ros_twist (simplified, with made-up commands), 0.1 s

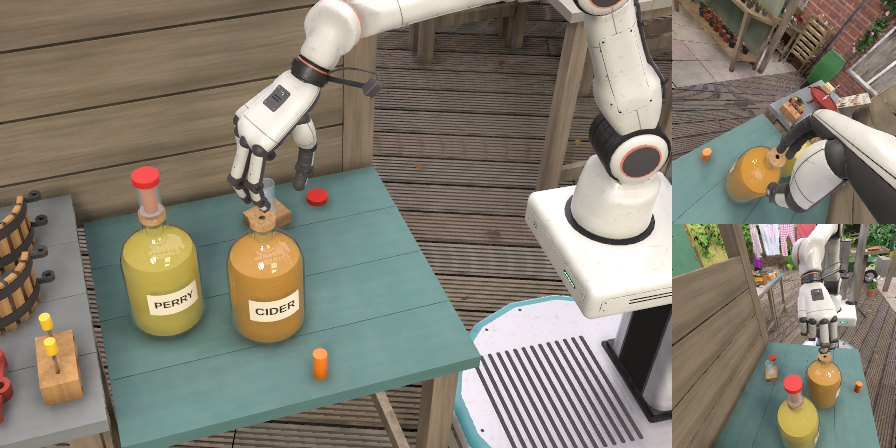R 706 3 295, -1 0 -100, 93 36 -1, 54, tips 22 29 177, 34 104 178, 9 104 178, -14 57 93, -30 55 85. Camera 908 1170 1266, -19 -72 -66, -97 25 0

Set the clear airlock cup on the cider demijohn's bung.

twist: {linear: {x: 0.000, y: -0.013, z: 0.046}, angular: {x: -0.01, y: -0.04, z: -0.17}}
gripper: {position: 0.059}
thumb: {thumb_x: -0.001, thumb_y: -0.015, thumb_z: 0.000}
index: {index_x: 0.000, index_y: 0.015, index_z: 0.000}
middle: {middle_x: -0.001, middle_y: 0.019, middle_z: -0.004}
ring: {ring_x: 0.000, ring_y: 0.000, ring_z: 0.000}
little: {little_x: 0.000, little_y: 0.000, little_z: 0.000}
